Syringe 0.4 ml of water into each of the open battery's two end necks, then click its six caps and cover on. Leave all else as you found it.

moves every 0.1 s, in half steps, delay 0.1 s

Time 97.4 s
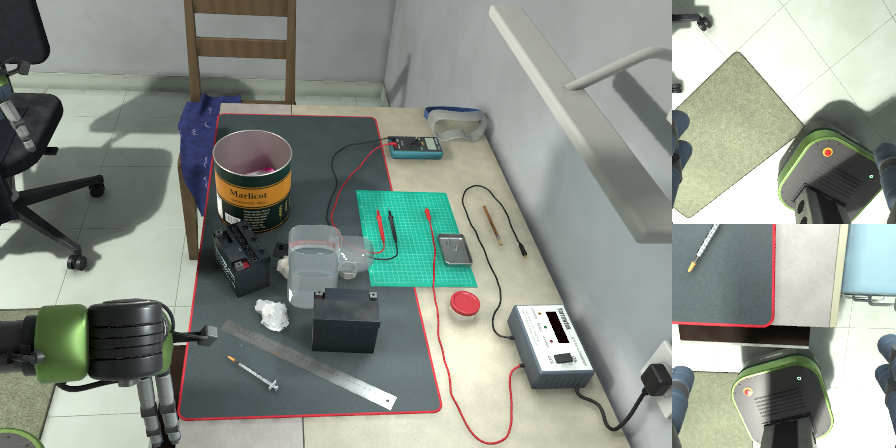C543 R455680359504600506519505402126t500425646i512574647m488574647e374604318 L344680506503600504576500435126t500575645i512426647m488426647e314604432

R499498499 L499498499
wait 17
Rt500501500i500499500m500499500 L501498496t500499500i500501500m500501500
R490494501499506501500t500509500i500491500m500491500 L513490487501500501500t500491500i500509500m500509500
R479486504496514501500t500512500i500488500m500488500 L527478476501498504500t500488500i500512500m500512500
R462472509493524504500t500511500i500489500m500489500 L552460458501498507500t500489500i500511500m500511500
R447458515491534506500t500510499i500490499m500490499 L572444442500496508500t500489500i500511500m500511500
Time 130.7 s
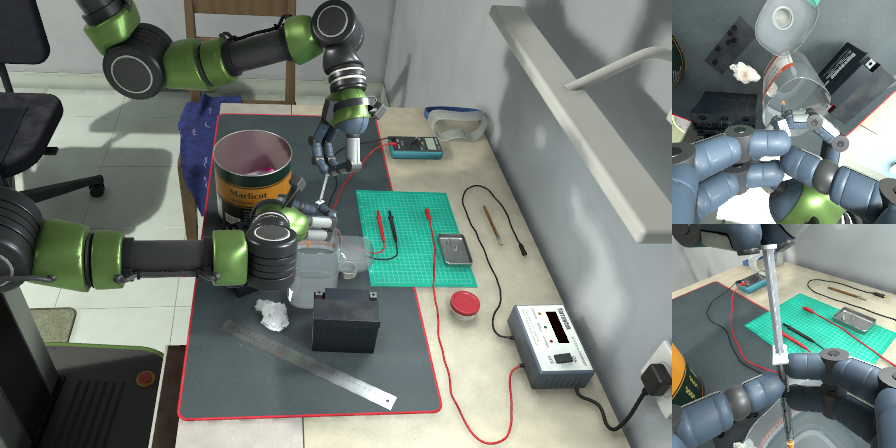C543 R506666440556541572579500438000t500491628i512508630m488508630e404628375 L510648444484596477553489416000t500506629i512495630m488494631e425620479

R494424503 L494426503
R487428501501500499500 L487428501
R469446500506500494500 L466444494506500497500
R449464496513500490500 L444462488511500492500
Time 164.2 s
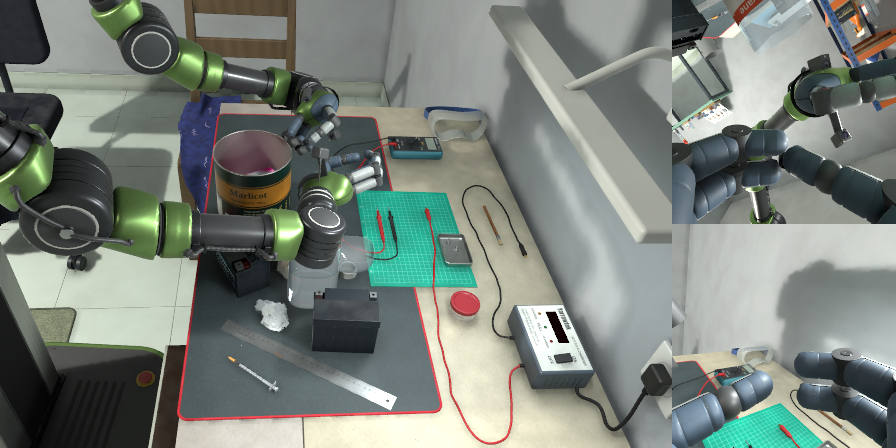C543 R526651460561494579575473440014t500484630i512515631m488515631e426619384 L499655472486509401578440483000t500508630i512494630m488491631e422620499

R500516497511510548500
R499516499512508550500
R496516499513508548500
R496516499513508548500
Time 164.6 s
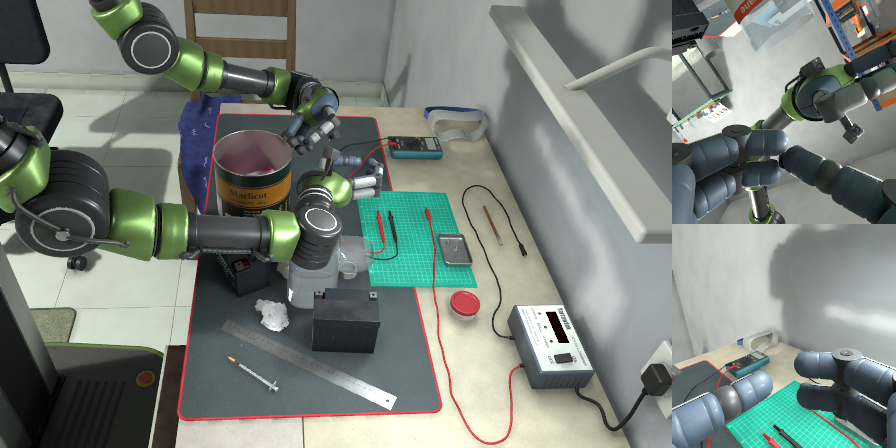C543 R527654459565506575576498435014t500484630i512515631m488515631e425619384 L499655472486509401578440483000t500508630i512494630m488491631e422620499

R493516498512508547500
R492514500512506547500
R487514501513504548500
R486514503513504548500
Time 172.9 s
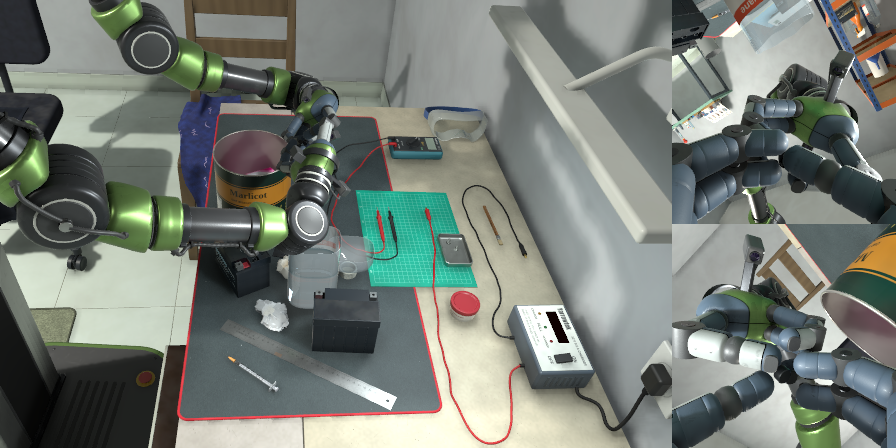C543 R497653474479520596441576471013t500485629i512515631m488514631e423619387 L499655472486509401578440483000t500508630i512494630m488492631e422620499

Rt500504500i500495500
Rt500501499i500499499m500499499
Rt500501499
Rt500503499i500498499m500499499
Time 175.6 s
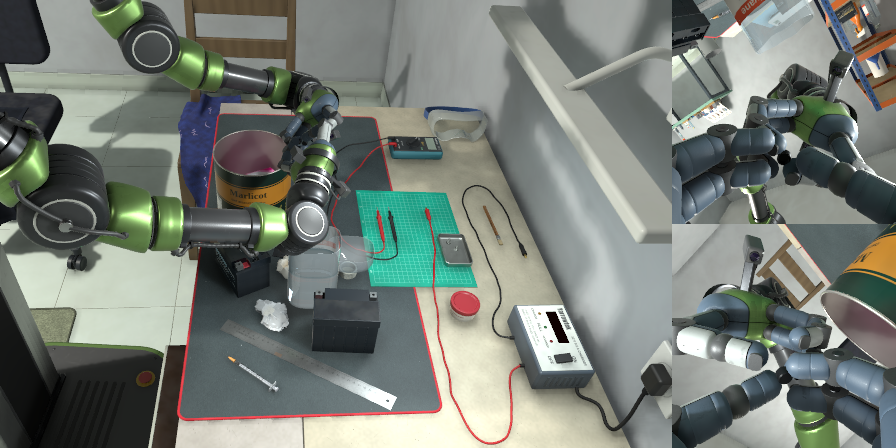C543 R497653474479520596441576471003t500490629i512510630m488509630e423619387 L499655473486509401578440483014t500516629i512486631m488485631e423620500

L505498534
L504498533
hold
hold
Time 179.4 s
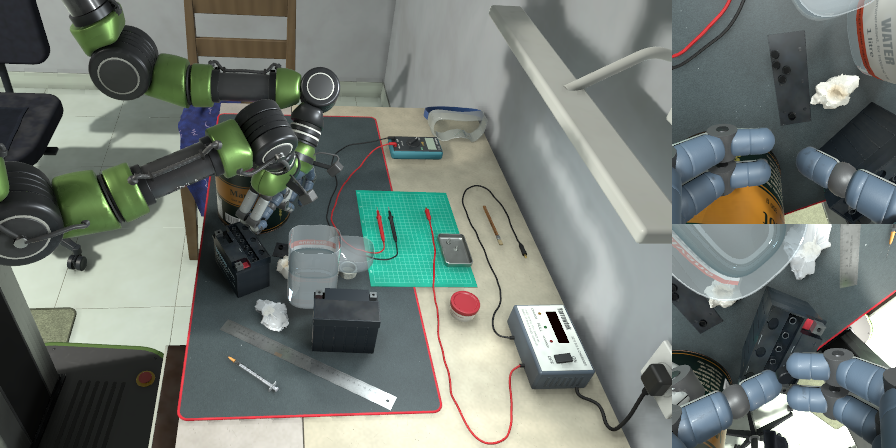C543 R480677439478597496449485415003t500490629i512510630m488508630e407626385 L494689465495600495461493408014t500516629i512485631m488485631e416624483

R492568489 L493586496
R494562494 L497574500
R496544499 L497548500
hold
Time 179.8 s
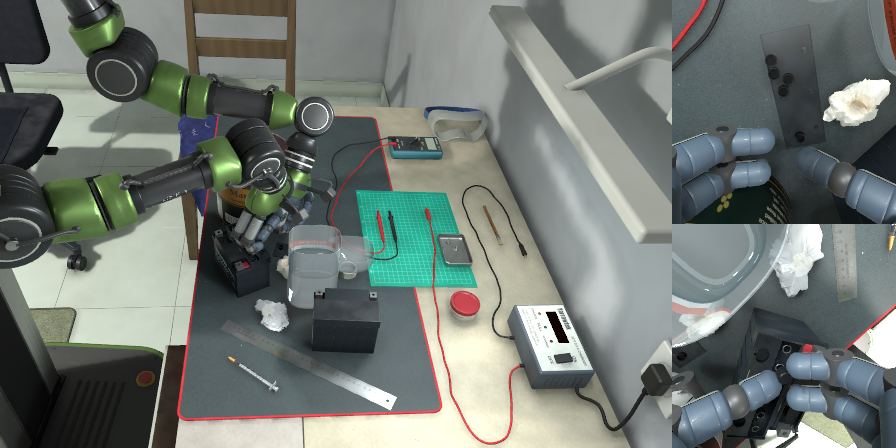C543 R479687437481598489445480419003t500490629i512510630m488508630e404627385 L493702465499600500456499410014t500516629i512485631m488485631e416624482

hold
hold
L497500503
hold
hold
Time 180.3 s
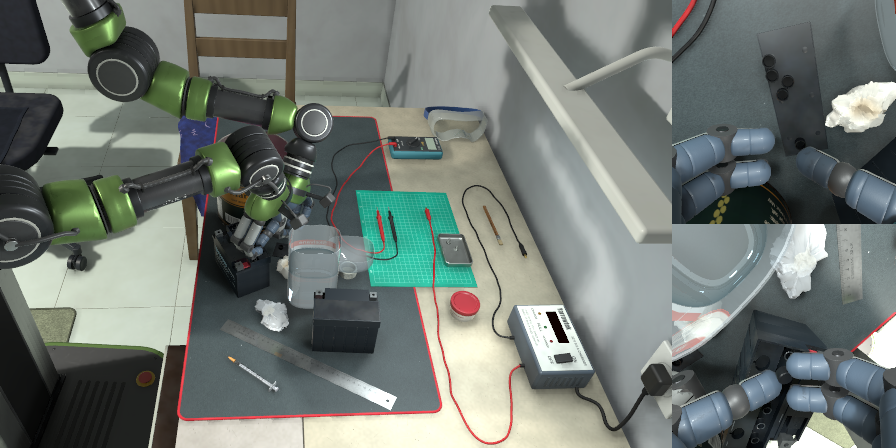C543 R478689437481598489445481419003t500490629i512510630m488508630e404627385 L493704464500600500455500410014t500516629i512485631m488485631e417624482

hold
R500500503
hold
R500500503
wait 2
R500506503
R500514503
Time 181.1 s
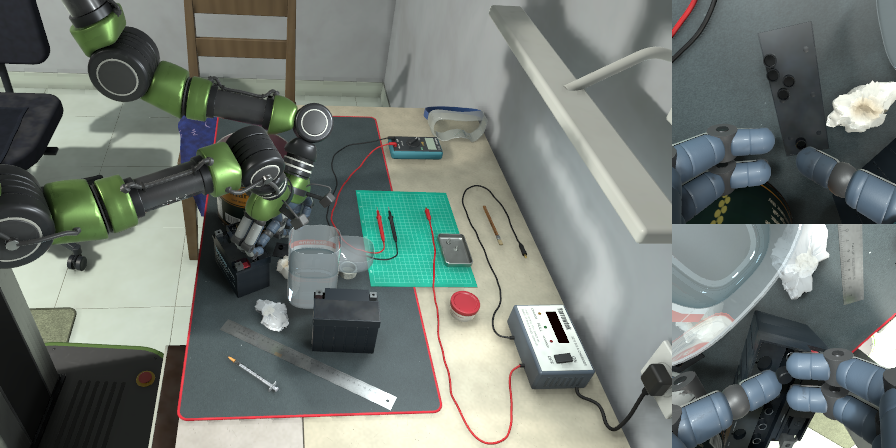C543 R479690437481598489445481419003t500490629i512510630m488508630e404627385 L493704465500600500456500410014t500516629i512485631m488485631e417624482

R500518503
R499516501
hold
hold
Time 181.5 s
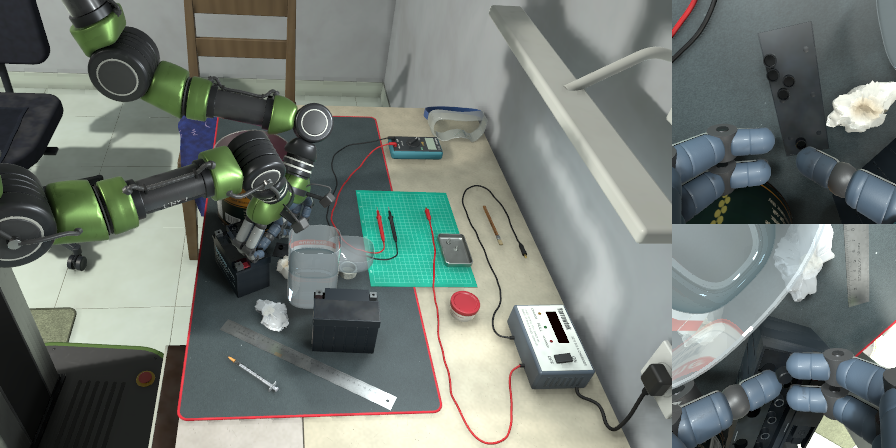C543 R479692437481598489445481419003t500490629i512510630m488508630e405626385 L493704465500600500456500410014t500516629i512485631m488485631e417624482

hold
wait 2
Rt500501500i500499500
Rt500499500i500501500m500501500
R497500503t500498500i500502500m500503500
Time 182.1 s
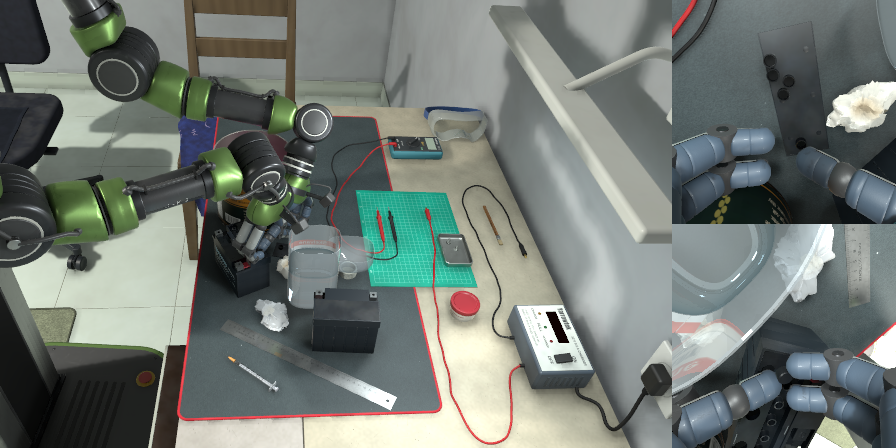C543 R479692437481598489445481419003t500490630i512510630m488508630e405626385 L493704465500600500456500410014t500516629i512485631m488485631e417624482

Rt500496500i500504500m500504500
Rt500496500i500504500m500504500
Rm500504500
R499500501t500498500i500501500
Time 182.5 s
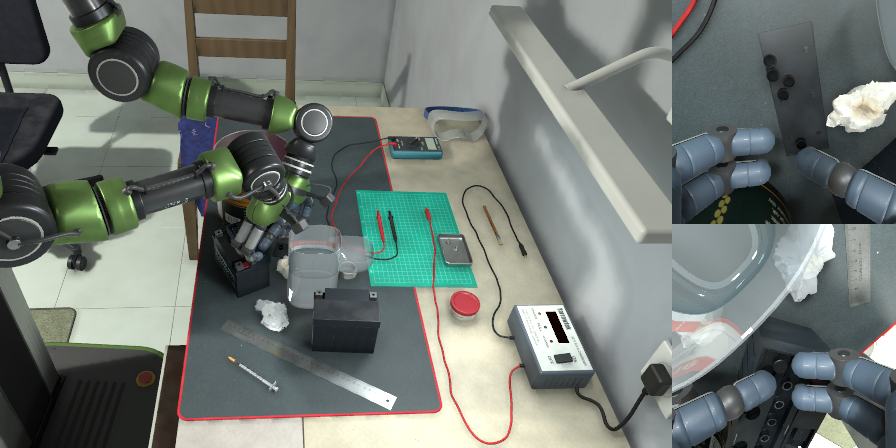C543 R479692437481598489445481419011t500486630i512514630m488512630e405626385 L493704465500600500456500410014t500516629i512485631m488485631e417624482

hold
Rt500499500
R499498501
R499484501t500499500
R497470500500502500500
R490462487507502499500
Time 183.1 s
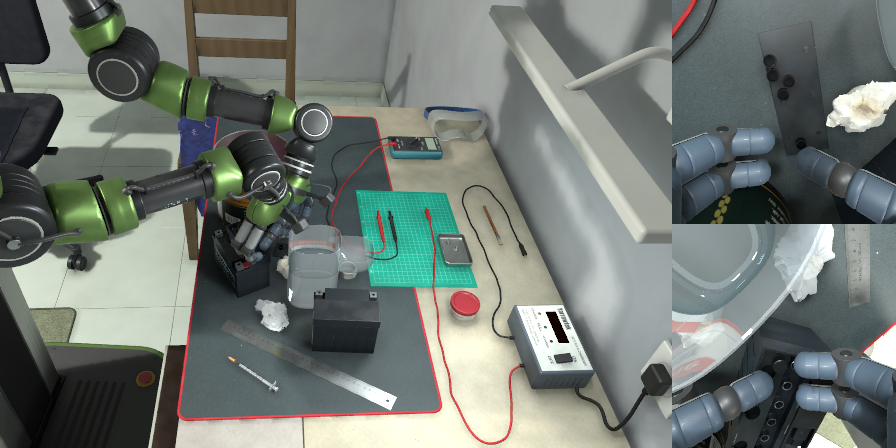C543 R479692437481598489445481419014t500484629i512515630m488514630e405626385 L493704465500600500456500410014t500516629i512485631m488485631e417624482

R481464469513504496500m500500501
R467472443524504493500
R457482424533506491500
R457488424533506491500
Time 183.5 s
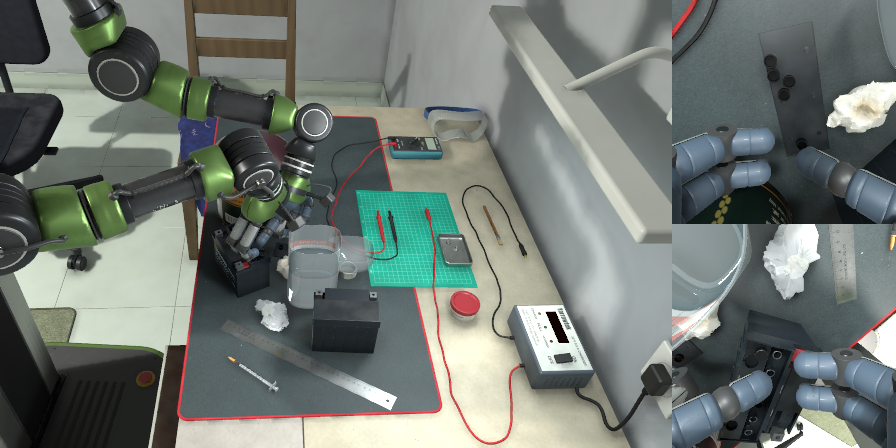C543 R477686433483598496443487419014t500484629i512515630m488515631e399628381 L493704465500600500456499410014t500516629i512485631m488485631e417624482

R463490439527506491500
R475492463
R486496483509502497500
hold
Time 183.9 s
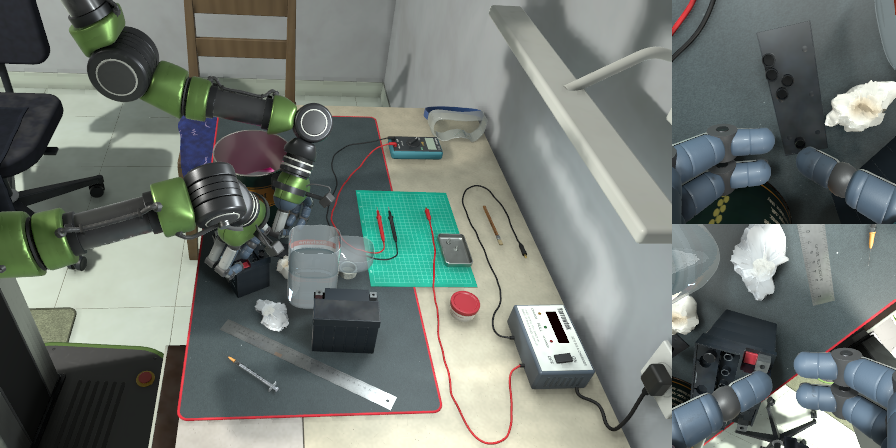C543 R471685422488599512441502420014t500484629i512515630m488515631e386630373 L493704464500600500456500410014t500516629i512485631m488485631e417624482

hold
R499500501
hold
Rt500496500i500504500m500505500
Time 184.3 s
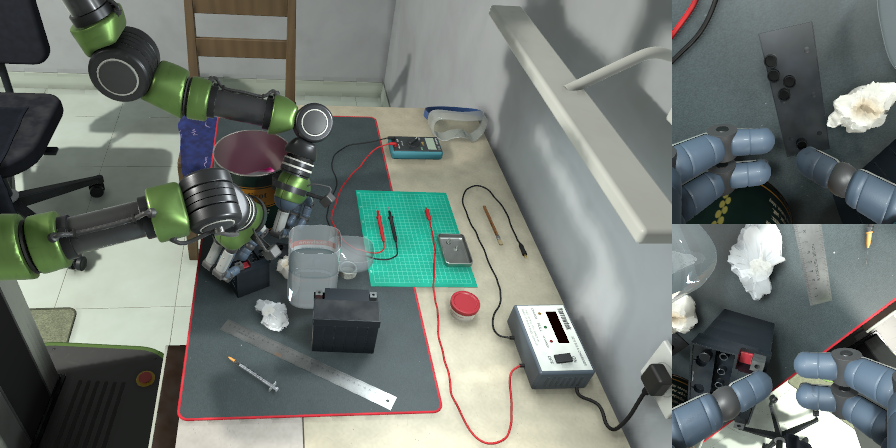C543 R471684422488598514440504420014t500484629i512515630m488515631e385630372 L493704465500600500456500410014t500516629i512485631m488485631e417624482

Rt500488500i500513500m500513500
Rt500480505i500521505m500521505 L499500501
Rt500475516i500522515m500521514
Rt500474515i500523514m500523514
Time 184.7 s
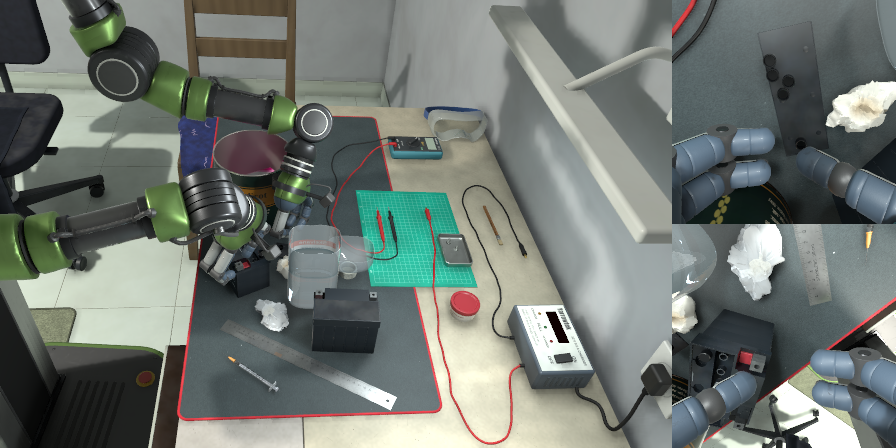C543 R471685422488598514440504420042t500470633i512529634m488529634e385630372 L493704465500600500456500410014t500516629i512485631m488485631e417624482

Rt500476510i500527510m500527510
Rt500473503i500529504m500530504
Rt500478501i500522502
Rt500484499i500516499m500516499
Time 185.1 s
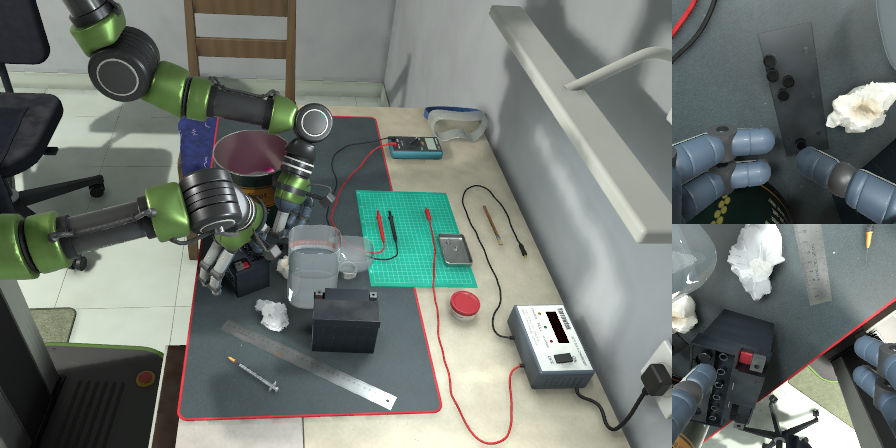C543 R471685422488598514440504420109t500437646i512563647m488563647e385630372 L493704464500600500456500410014t500516629i512485631m488485631e417624482

Rt500492499
hold
R499502501i500502500 L496502501
R499510501 L489510494500504500500
R501518501499498499500 L480520488500506500500
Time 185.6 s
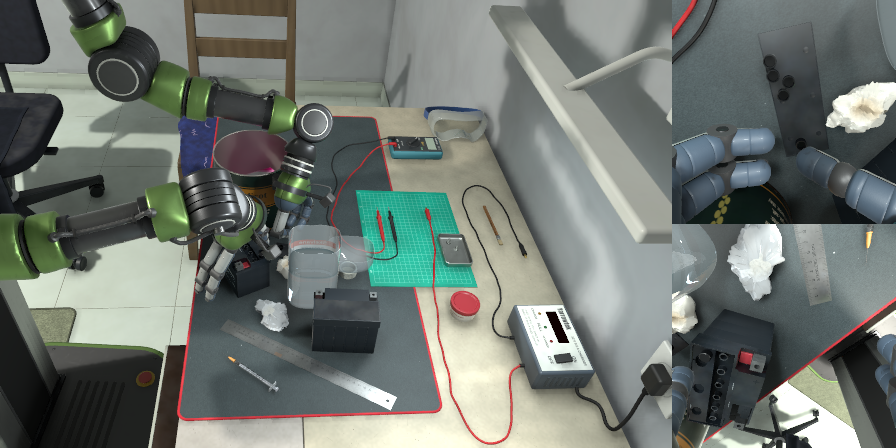C543 R471685422488598514440504420126t500425645i512574646m488574646e385630372 L493704465500600500456500410014t500516629i512485631m488485631e417624482

R501524501 L478528485501506499500
R500522503 L479530487501506499500
R499516501 L485530493
L492526497
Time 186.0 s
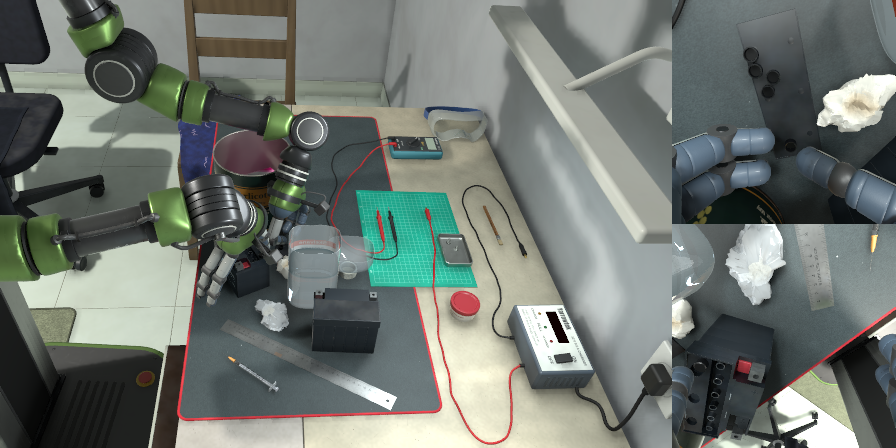C543 R472688422488598513441504419126t500425645i512574647m488574646e385630372 L491708462500600500453500412014t500516629i512485631m488485631e416624481

L494524500
L497522500
R497500503
hold
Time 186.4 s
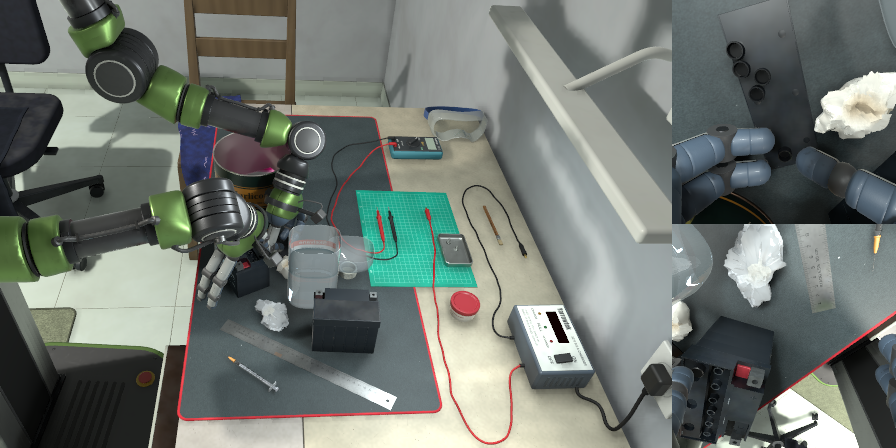C543 R472689422488598513441504419126t500425645i512574647m488574646e385630372 L490712462500600500452500412014t500516629i512485631m488485631e417624481

hold
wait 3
R497502503
hold
R499504501
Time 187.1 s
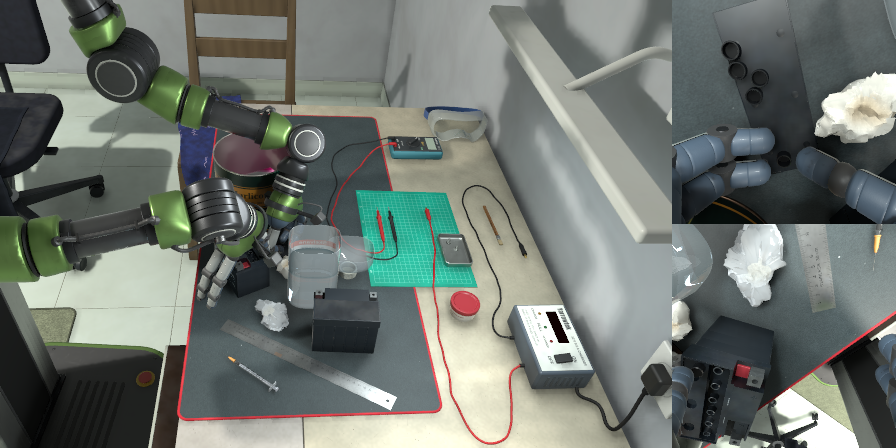C543 R472689422488598513441504419126t500425645i512574647m488574646e385630372 L490713462500600500452500412014t500516629i512485631m488485631e417624481

R499504501
hold
R496504501
hold
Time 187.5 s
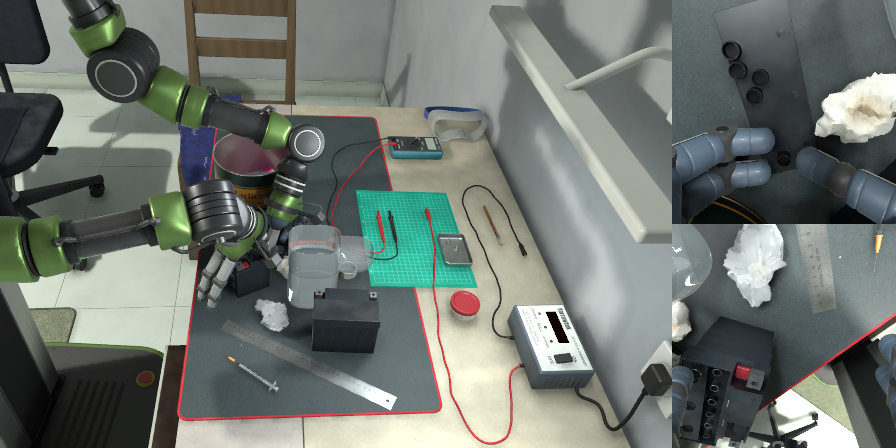C543 R472689422488598513441504419126t500425645i512574647m488574646e385630372 L490713462500600500452500412014t500516629i512485631m488485631e417624481

R494504500
R494502500
R494500500t500501501
R494500500
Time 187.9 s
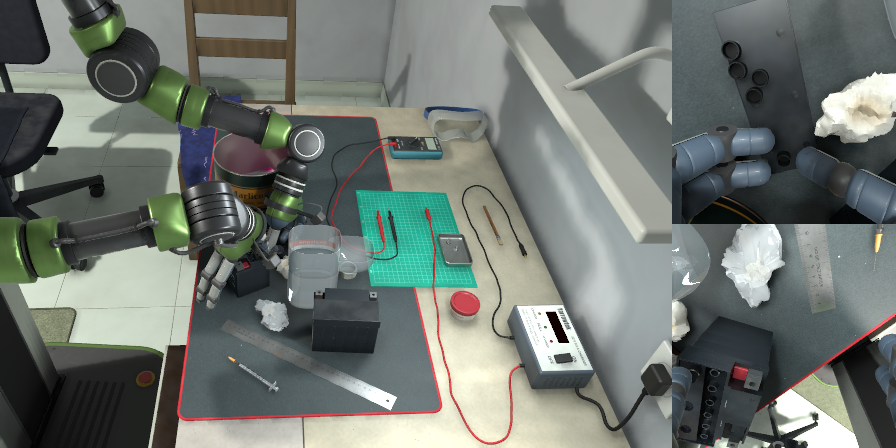C543 R471690421489598513441504419126t500424645i512574647m488574646e385630372 L490713462500600500452500412014t500516629i512485631m488485631e417624481

R494500500
R493502501t500503501
R493502501
R494502500t500503501
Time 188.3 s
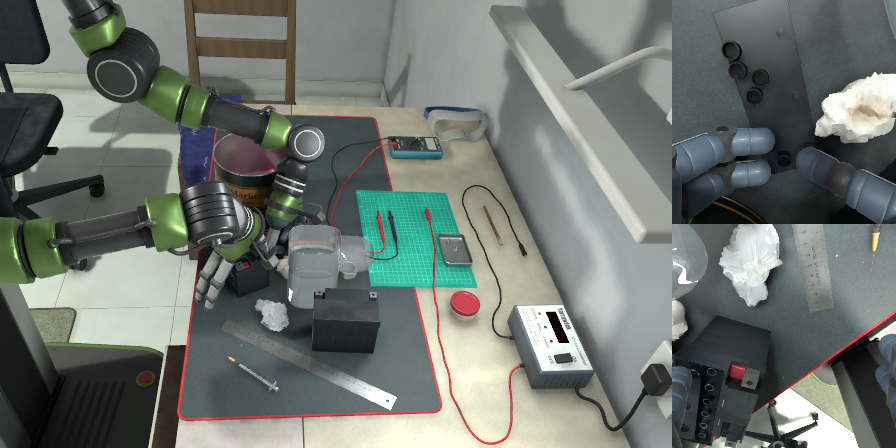C543 R471690421489598513441504419126t500424645i512574647m488574646e384630372 L490713462500600500452500412014t500516629i512485631m488485631e417624481

R494502500
R494502500
R494502500
hold
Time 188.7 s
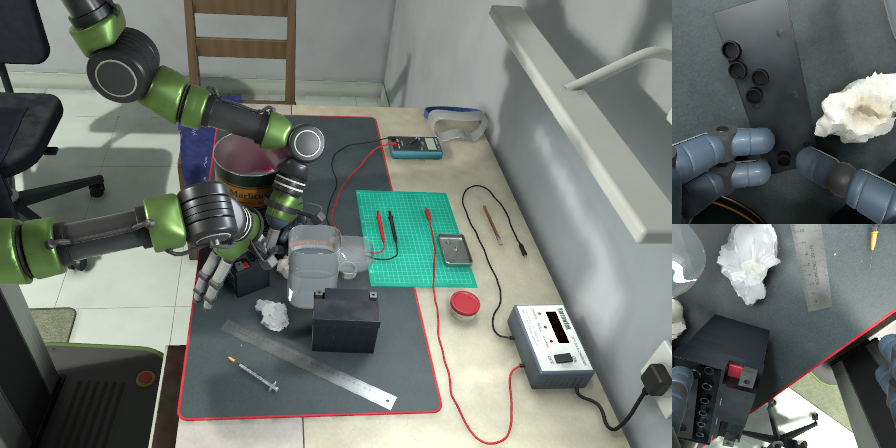C543 R470690421489598513441504419126t500425645i512574647m488574646e383630372 L490713462500600500452500412014t500516629i512485631m488485631e417624481

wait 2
R496502501t500503502
R494502500
Rt500504502
R493502498
hold
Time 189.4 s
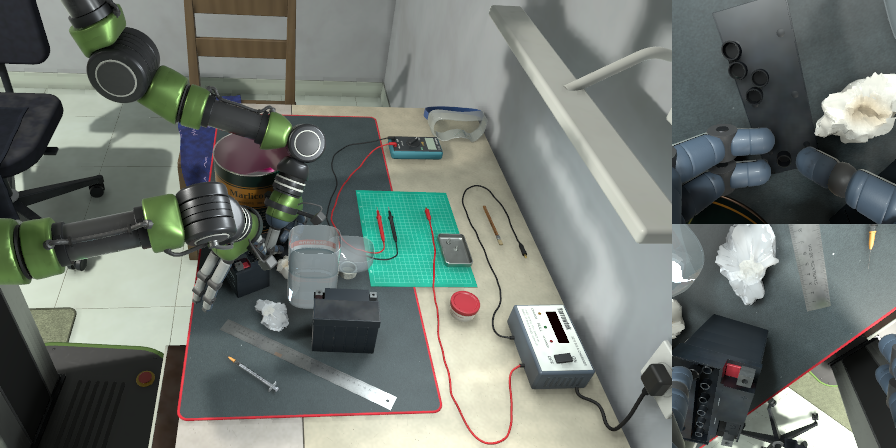C543 R470690421489598514441504419126t500424646i512574647m488574646e383630372 L490713462500600500452500412014t500516629i512485631m488485631e417624481

R493502498
hold
R494502500
R496500501t500499499
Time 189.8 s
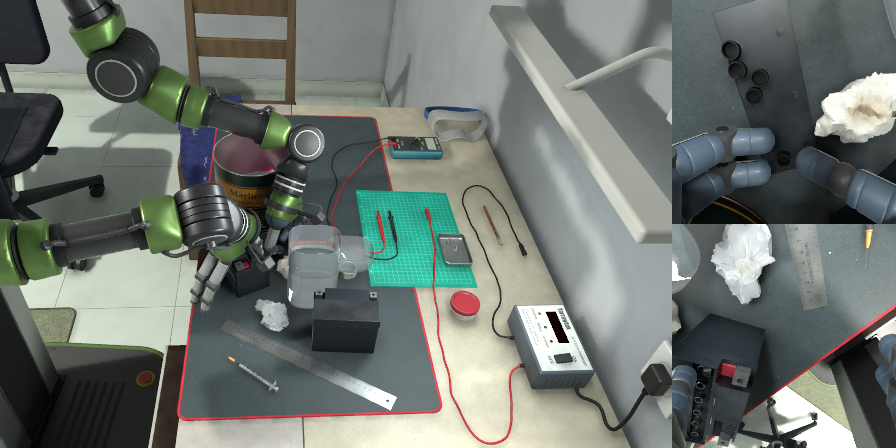C543 R469690420488598513441504419126t500427647i512574647m488574646e382630371 L490713462500600500452500412014t500516629i512485631m488485631e417624481

R494500500t500498498
L497500503
R494502500t500498499
R494502500
